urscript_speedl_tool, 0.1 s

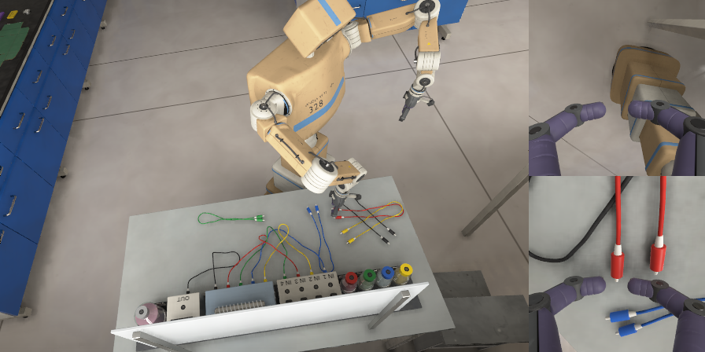R 186 1299 684, -15 99 3, -17 0 -99, 21, tips 0 -19 130, 0 18 131. L 528 1141 1061, -12 99 6, -44 0 -90, 21, tips 0 19 130, 0 -19 131. Base. Camera 1312, -7 83 56, 100 9 0

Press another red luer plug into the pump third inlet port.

speedl(in_tool([0.060, 0.002, 0.029, 0.00, 0.00, 0.00]), a=5) # right
rq_move(212) # right
set_thumb([0.000, 0.000, 0.000]) # right
set_index([0.000, 0.000, 0.000]) # right
speedl(in_tool([0.000, 0.000, 0.000, 0.00, 0.00, 0.00]), a=5) # left
rq_move(211) # left
set_thumb([0.000, 0.000, 0.000]) # left
set_index([0.000, 0.000, 0.000]) # left
set_base([0.000, 0.000, 0.00])
